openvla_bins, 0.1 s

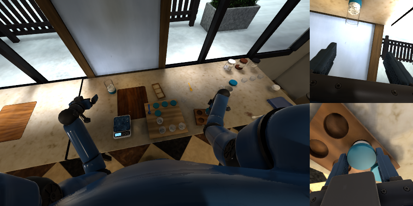R 458 62 942, 0 54 84, 57 -69 44, 57. L -422 -30 709, -15 -42 90, -98 16 -10, 94. Base. Head -10 57. Camera 894, 0 -54 -84

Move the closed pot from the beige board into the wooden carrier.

128 130 131 128 128 128 129 128 128 128 128 128 128 255 128 128 128 128 128
